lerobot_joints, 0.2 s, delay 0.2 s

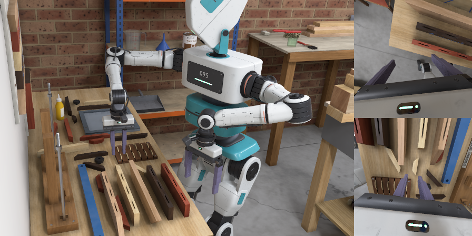R joints 93 41 -107 101 -91 75 -1, 455 -190 91, -1 0 -100, 88 -48 0, 34. L joints 108 56 -117 118 -87 75 -121, 400 250 138, 0 0 -100, 0 -100 0, 128. Torso joints 361. Base. Camera 1347 1035 957, -65 -64 -42, -72 69 6
{"right_j1.pos": 92.8, "right_j2.pos": 40.9, "right_j3.pos": -107.5, "right_j4.pos": 101.4, "right_j5.pos": -90.8, "right_j6.pos": 74.6, "right_j7.pos": -1.2, "right_grip.pos": 27, "left_j1.pos": 108.1, "left_j2.pos": 55.7, "left_j3.pos": -117.4, "left_j4.pos": 117.5, "left_j5.pos": -86.7, "left_j6.pos": 74.5, "left_j7.pos": -121.0, "left_grip.pos": 100, "t1.pos": 361.1, "forward.pos": 0.0, "left.pos": 0.0, "turn_left.pos": 0.0}

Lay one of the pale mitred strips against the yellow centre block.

{"right_j1.pos": 91.3, "right_j2.pos": 35.6, "right_j3.pos": -106.3, "right_j4.pos": 96.2, "right_j5.pos": -90.7, "right_j6.pos": 74.4, "right_j7.pos": -0.4, "right_grip.pos": 27, "left_j1.pos": 107.9, "left_j2.pos": 55.8, "left_j3.pos": -117.5, "left_j4.pos": 117.5, "left_j5.pos": -86.8, "left_j6.pos": 74.3, "left_j7.pos": -121.1, "left_grip.pos": 100, "t1.pos": 362.8, "forward.pos": 0.0, "left.pos": 0.0, "turn_left.pos": 0.0}
